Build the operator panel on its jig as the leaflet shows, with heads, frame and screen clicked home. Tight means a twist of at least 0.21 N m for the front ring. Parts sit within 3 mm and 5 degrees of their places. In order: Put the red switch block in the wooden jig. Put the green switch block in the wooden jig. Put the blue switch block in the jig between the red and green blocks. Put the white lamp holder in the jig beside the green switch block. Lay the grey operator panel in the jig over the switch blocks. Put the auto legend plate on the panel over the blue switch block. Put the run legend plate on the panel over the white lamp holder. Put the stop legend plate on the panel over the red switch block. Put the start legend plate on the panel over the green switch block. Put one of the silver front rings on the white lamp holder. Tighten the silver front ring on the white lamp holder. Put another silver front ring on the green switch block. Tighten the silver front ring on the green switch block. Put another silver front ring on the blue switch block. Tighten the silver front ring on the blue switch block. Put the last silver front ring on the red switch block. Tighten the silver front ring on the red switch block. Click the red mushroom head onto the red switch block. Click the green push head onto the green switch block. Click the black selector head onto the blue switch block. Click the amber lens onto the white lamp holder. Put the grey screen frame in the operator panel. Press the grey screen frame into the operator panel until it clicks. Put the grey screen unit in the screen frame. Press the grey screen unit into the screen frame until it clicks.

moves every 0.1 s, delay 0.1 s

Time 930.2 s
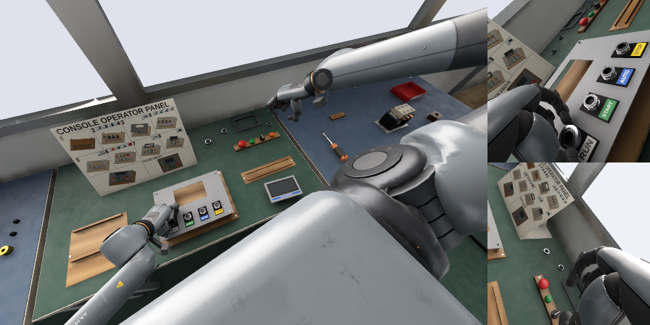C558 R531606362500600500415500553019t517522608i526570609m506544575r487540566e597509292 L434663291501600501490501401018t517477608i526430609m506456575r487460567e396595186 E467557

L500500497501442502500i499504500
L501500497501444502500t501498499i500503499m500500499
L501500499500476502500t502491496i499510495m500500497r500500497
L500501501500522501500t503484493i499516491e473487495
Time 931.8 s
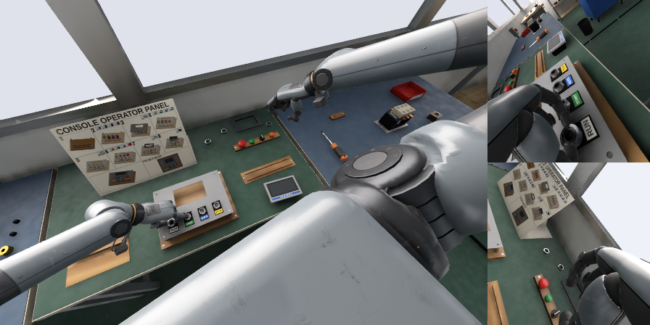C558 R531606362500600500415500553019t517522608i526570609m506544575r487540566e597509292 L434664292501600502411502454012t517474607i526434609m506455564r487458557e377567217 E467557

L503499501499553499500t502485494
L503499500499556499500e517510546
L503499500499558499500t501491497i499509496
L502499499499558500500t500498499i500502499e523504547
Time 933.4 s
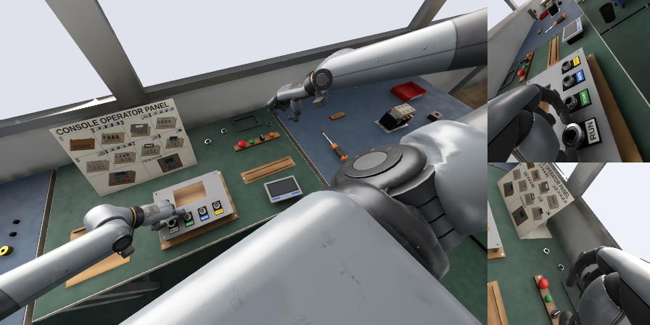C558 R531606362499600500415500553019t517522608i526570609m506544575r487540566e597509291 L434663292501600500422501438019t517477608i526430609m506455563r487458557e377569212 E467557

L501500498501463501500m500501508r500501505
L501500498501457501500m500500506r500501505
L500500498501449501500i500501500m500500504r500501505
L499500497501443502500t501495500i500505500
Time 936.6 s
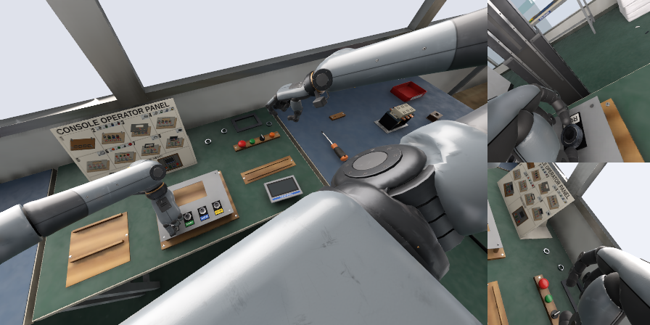C558 R531606362500600500415500553019t517522608i526570609m506544575r487540566e597509292 L436664292501600499442502581018t517478607i526431609m506455563r486457556e390570249 E467557

L500500501500455500500m500501505r500502504e482498469
L498500500500445500500m500500506r500503506
L497500500501443500500m500500506r500502506e480493456
L497500500501445500500m500500506r500500506
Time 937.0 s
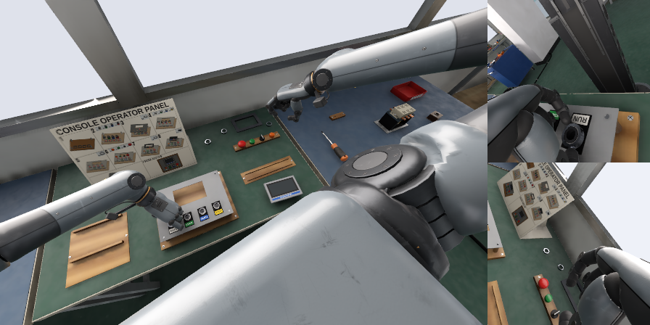C558 R531606362499600500415500553019t517522608i526570609m506544575r487540566e597509291 L435664292501600499408501538019t517478608i526430609m506456568r487459560e383570237 E467557

L498500499501447500500m500501505r500500504
L499500500501454500500r500500503e490487469
L499499500501463500500m500500502
L500499499501468499500e499508469
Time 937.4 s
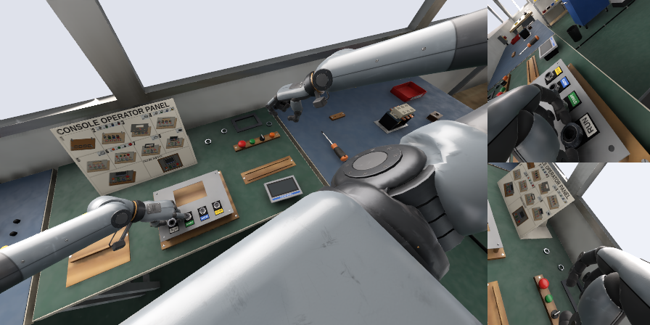C558 R531606362499600500415500553019t517522608i526570609m506544575r487540566e597509292 L434664293501600500410501457019t517478608i526430609m506456574r487460566e377565221 E467557

L501500498501469499500e506529455
L500500498501467500500
L499500497501464501500
L500500498502461501500
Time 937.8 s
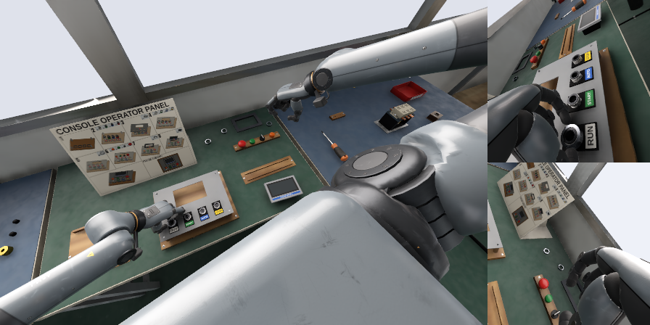C558 R531606362499600500415500553019t517522608i526570609m506544575r487540566e597509291 L434664292502600500434501424019t517478608i526430609m506456575r487460567e379574205 E467557

L501500498502455501500e547556451
L500500498501447501500t501497500i500503500
L498500497501442502500t500495500i499505500
L499500497501442502500e570550488
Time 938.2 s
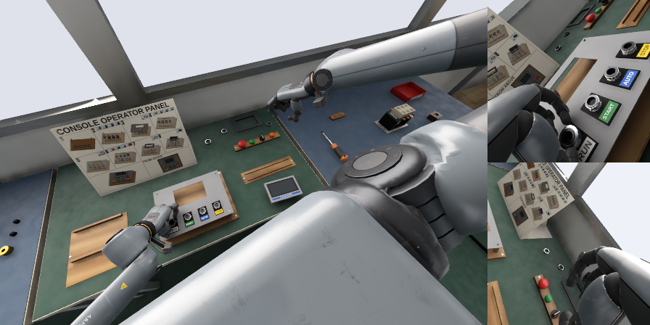C558 R531606362500600500415500553019t517522608i526570609m506544575r487540566e597509292 L434664291501600501496501400018t517478608i526430609m506456575r487460567e397597185 E467557

L500499497501442502500t500497500i500503500
L501500498500450502500t501499499i500504498
L500500499500489501500t502492497i499510495m500500497r500500497e513507504
L499501501500532501500t503484494i499516492
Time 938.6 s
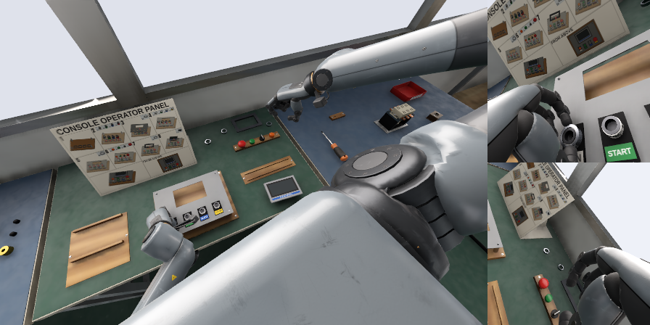C558 R531606362499600500415500553019t517522608i526570609m506544575r487540566e597509291 L433664290500600502571501430013t517475607i526434609m506456575r487460566e425615184 E467557

L498501502500553500500t503483493i499516491m500500497r500500497e437464493
L499501502500557499500t503481493i499518491m500500497r500500497
L500501503500558499500m500500497r500500497
L501501503499556499500t502482493m500500497r500500497e435441534
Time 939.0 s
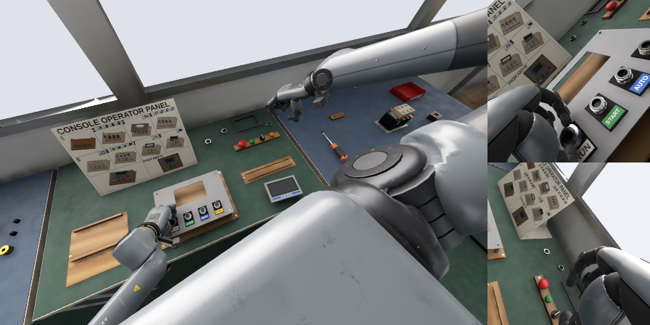C557 R531606362500600500415500553019t517522608i526570609m506544575r487540566e598509292 L434664292500600502503502400012t517474607i526434609m506456570r487460562e404602184 E467557

L500501503499549499500m500500497r500500497
L500501502500542499500t503483493i499517491m500500497
L500501502500538498500t503484494i499515492m500500497r500499498
L499500502499535499500t503485494i499515493m500500497
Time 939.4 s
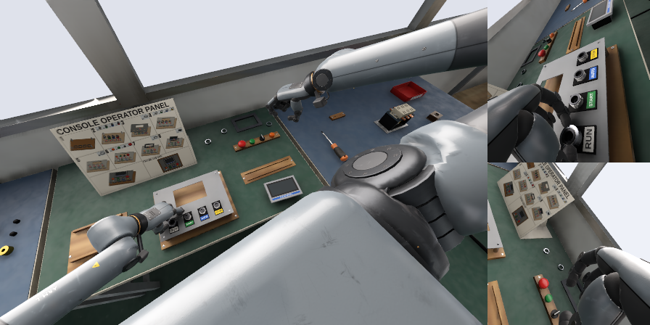C558 R531606362500600500415500553019t517522608i526570609m506544575r487540566e597509292 L434664292501600502437502422012t516474608i526435609m506456566r487460559e382579200 E467557

L499500502499532499500i499514493r500499499
L500500502499531499500t502486494m500499498r500499499
L501500502499535500500t501487495r500499499e504501528
R498500500 L502500501500546500500i499513494r500499499
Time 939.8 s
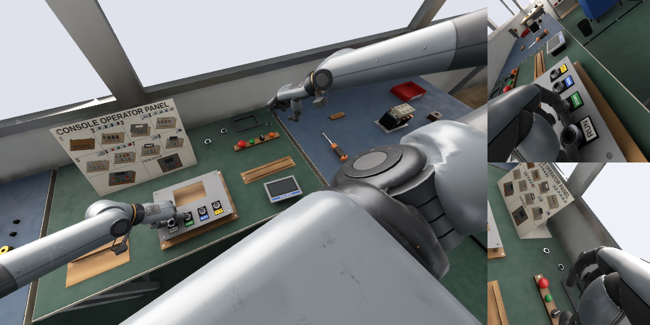C558 R531606362499600500415500553019t517522608i526570609m506544575r487540566e597509291 L434664292501600501408501460013t518474608i526435609m506455563r487458557e376564220 E467557

L502500500500555499500
L502500501499558498500t501488495
R500500501 L502500500498558499500t501493497i499508496
L502500500499558500500t500499500i500502500e523505546
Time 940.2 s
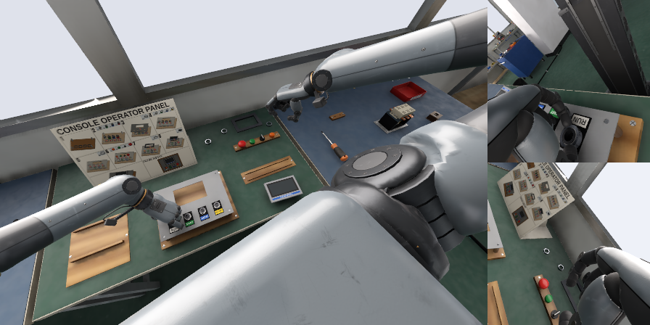C558 R531606362500600500415500553019t517522608i526570609m506544575r487540566e597509292 L435664292502600500404502528013t517474608i526434609m506455563r486457557e382570234 E467557

R501500500 L502499500499542500500t500501500i500499500
L500499501499500500500t500502500i500499500
L499501501500465501500t500503500i500499499
R497499498 L497501500500451501500t500503500i500498499e481495463
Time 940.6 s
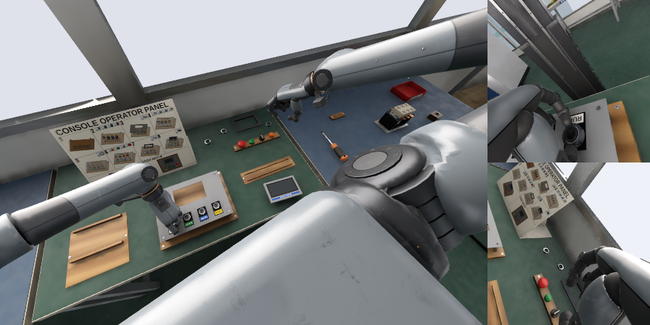C558 R530607362499600500415500553019t517522608i526570609m506544575r487540566e596509291 L435664291501600499422502562015t517475607i526432610m506455563r486457557e386571243 E467557

L497500499500449500500t500495500i500501499m500501512r500502510
L498500500501449500500t500495500i500501500
R502500500 L500500501501458500500i500501500
L501499501501477499500t501500499i500503499m500500502e494493483
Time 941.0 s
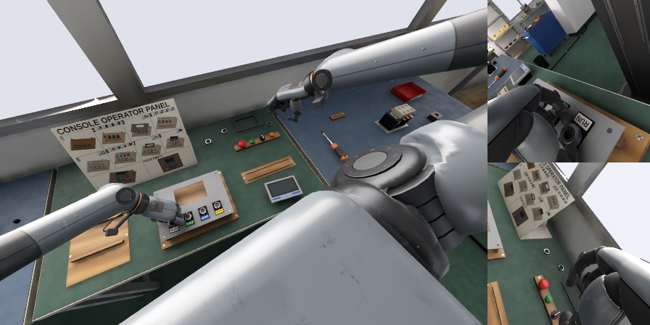C558 R531606362500600500415500553019t517522608i526570609m506544575r487540566e597509292 L435664292501600500400501493013t517473608i526431609m506456574r487460565e380569228 E467557

Lt502493497i499510496m500500498r500500499
R500500501 Lt502488495i499513494m500500497r500500497
L500500500500500500500t502491497i500507497m500500497
Lt502493498i500506498m500500497r500500497
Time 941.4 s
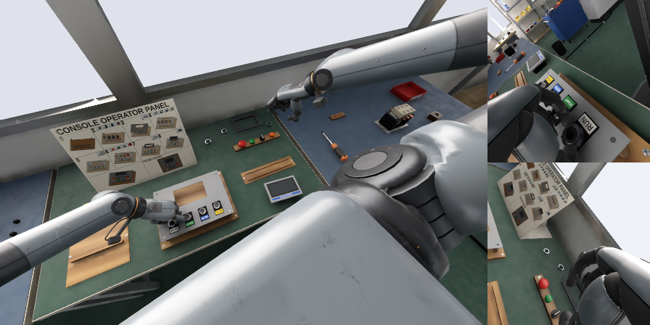C558 R531606362499600500415500553019t517522608i526570609m506544575r487540566e597509291 L435664292502600500402502481012t517473607i526434608m506456572r487459564e378567223 E467557

Lt502492497i500508497m500500497r500500497
L501501500500501500500m500500497
L501501499500505500500t502491496m500500497r500500497
L500501499500511500500t502487496i499511496m500500497
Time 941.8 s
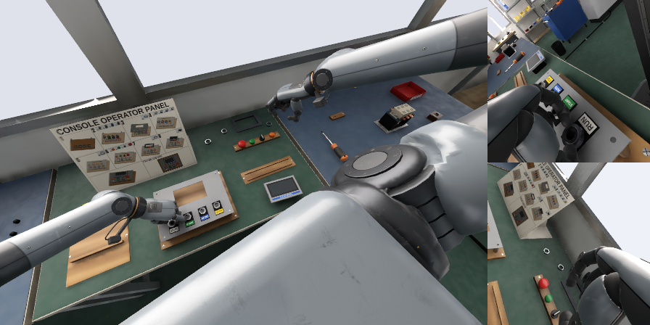C558 R531606362499600500415500553019t517522608i526570609m506544575r487540566e597509292 L435664293502600500402502482012t517474607i526434608m506456569r487459561e378567224 E467557

L501501499500520500500t502485494i499513494m500500497r500499497
L501501499500528500500t503482493i499516492m500500497
L501501499499534500500t503480492i499518491r500499498
R499500500 L501501498499537500500t504478490i499520489m500499498r500499499e512504531
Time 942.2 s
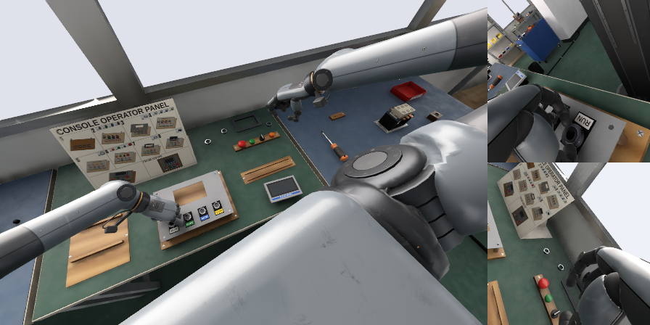C558 R531606362500600500415500553019t517522608i526570609m506544575r487540566e597509292 L435664292502600500401502515011t517473607i526434609m506456565r487458558e380569229 E467557

L501501498500538499500t504476488i498522487r500499499
L500501498500539500500
L500501498499539500500
L499501498499533500500e514499525
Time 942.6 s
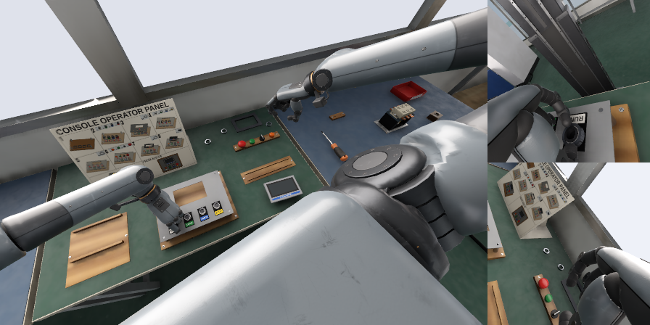C558 R530606362500600500415500553019t517522608i526570609m506544575r487540566e597509291 L436664292502600499425502566012t518473608i526434609m506455563r486457557e385571241 E467557

L498501498500519500500
hold
hold
Lt500479490i498520489
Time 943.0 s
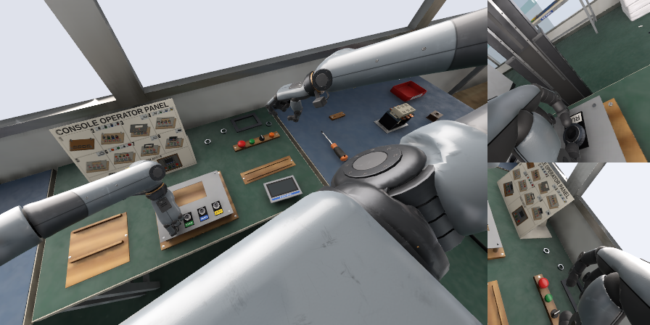C558 R530606362499600500415500553019t517522608i526570609m506544575r487540566e596509291 L436664291502600498441502581012t520473608i526434609m506455563r486457556e389571248 E467557

Lt500491497i500509496
Lt500501500i500499500
hold
Lt500502500i500498500
Lt500503500i500498500
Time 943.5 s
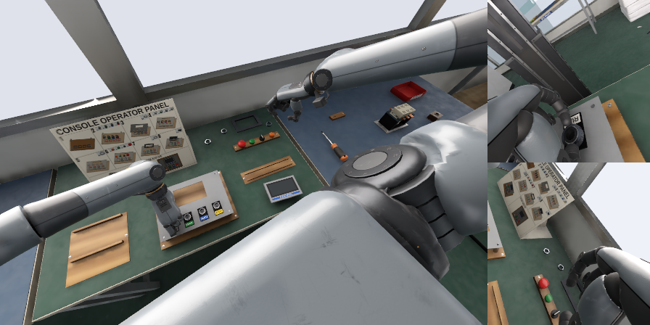C558 R530606362499600500415500553019t517522608i526570609m506544575r487540566e597509292 L436664291501600498442502581014t519474608i526432609m506455563r486457556e389571248 E467557

R500500500 Lt501504500i501497500
R501500500 L500500501i500497500
Lt500501500m500501502r500501502
Lt498500500i500500499m500501506r500501505
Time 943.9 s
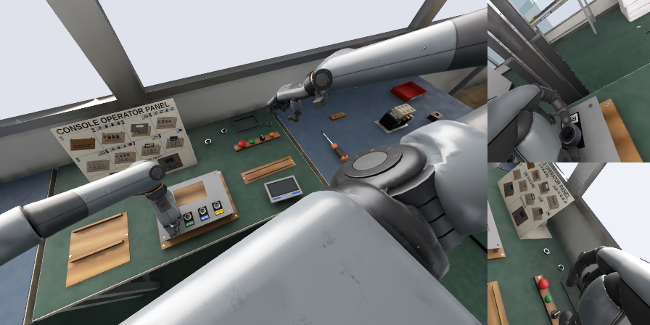C558 R531606362499600500415500553019t517522608i526570609m506544575r487540566e597509291 L436664291501600498442502581019t520478608i526429609m506455563r486457556e389571248 E467557

Li500501500m500502507r500501505
Lt498500500m500501507r500501506
Lm500500505r500501505
L501500500500499500500m500499504r500501504
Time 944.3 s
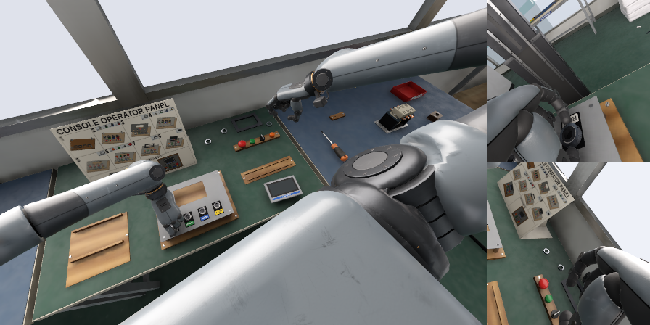C558 R531606362500600500415500553019t517522608i526570609m506544575r487540566e597509292 L436664291502600498442502581018t518478608i526429609m506457572r487459563e389571248 E467557

L501500500500487500500
L500499501500471501500
L498499501500463501500
L498500500500461500500t500498500i500502500e484495469
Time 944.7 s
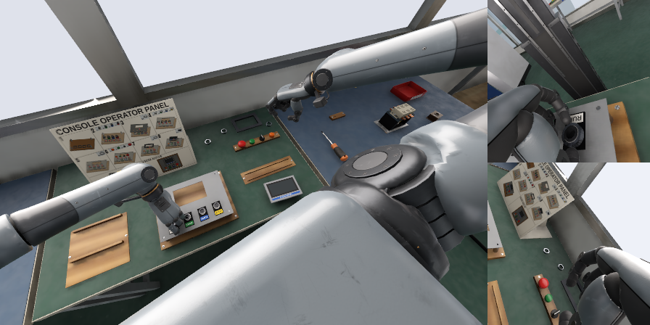C558 R531606362499600500415500553019t517522608i526570609m506544575r487540566e597509291 L436664292501600498421502562019t518478608i526429609m506456575r487460566e387571244 E467557

L498501499501460499500t500495500i500505500
R500500500 L498501500501461500500i500505500
L499500500500473500500i500500499
L500500500t501497498i500505497
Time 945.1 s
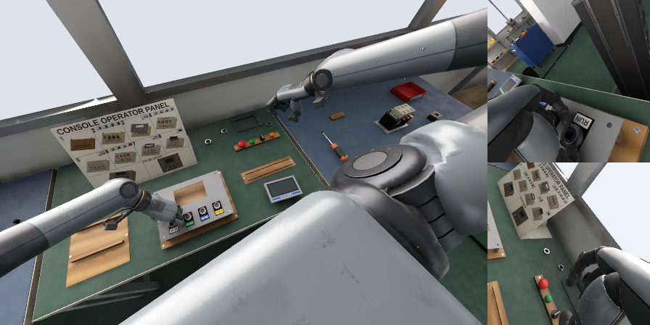C558 R531606362500600500415500553019t517522608i526570609m506544575r487540566e597509292 L435664292502600499401502515014t517475608i526433609m506456575r487460566e381570231 E467557

Lt501490496i499512495m500500497r500500498
Lt502484493i499517492r500500497
Lt502483493i499516492m500500497r500500497
L500500500501502500500t503479491i499519489m500500497r500500497
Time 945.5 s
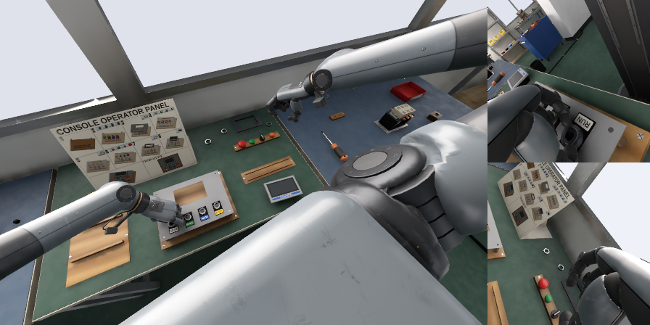C558 R531606362500600500415500553019t517522608i526570609m506544575r487540566e597509292 L435664292502600499400502506012t517474607i526434608m506456572r487460564e380570228 E467557

L500501500500506500500t503479490i498520489m500500497r500500497
L501501500500512500500t503477489i498522488m500500497r500500497
L501501499500519500500m500500497r500500497e506502517
L501501499500525500500
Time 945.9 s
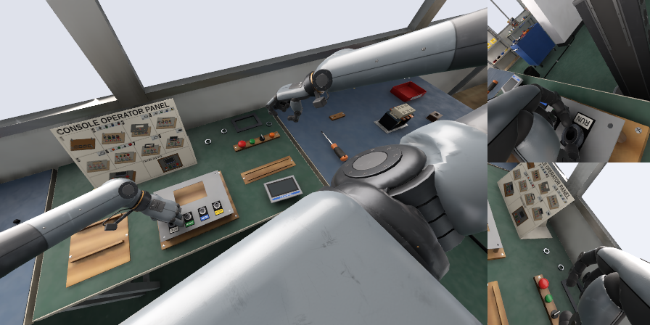C558 R531606362500600500415500553019t517522608i526570609m506544575r487540566e597509292 L435664292502600500402502517012t519474608i526434609m506456568r487460560e381570230 E467557

L501502498499529500500i498523486m500500497r500499498
L500502497499531500500
L499502497500532500500e512501525
L497502496500531500500m500499498r500499499
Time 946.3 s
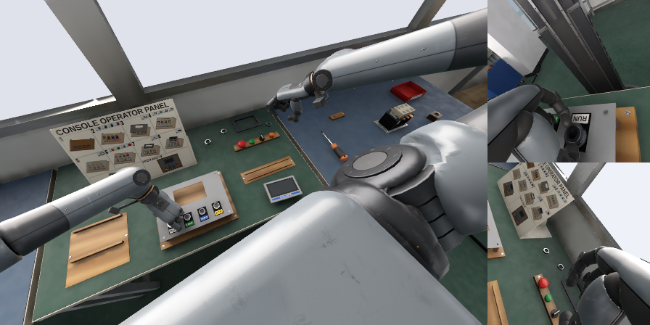C558 R530606362499600500415500553019t517522608i526570609m506544575r487540566e597509291 L436664292502600499417502556012t520473608i526434609m506456565r487459558e384572239 E467557

R498499499 L497502497500531500500
L497502497499522500500
L496502498
hold
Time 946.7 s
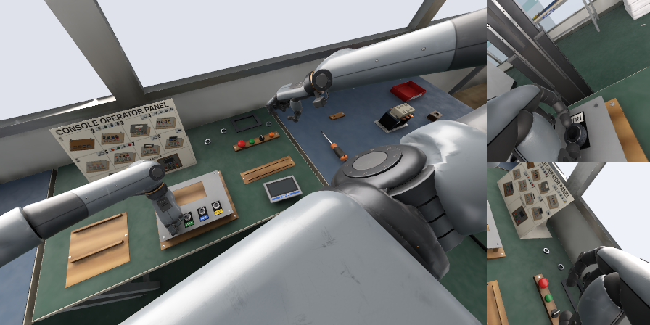C558 R530606362499600500415500553019t517522608i526570609m506544575r487540566e596509291 L436664292501600498440502580013t521474608i526434609m506455563r487458557e388572247 E467557

hold
Lt499485494i499515493
Lt500497499i500503499
Lt500501500i500499500
L495502498500502500500t500502500i500498500
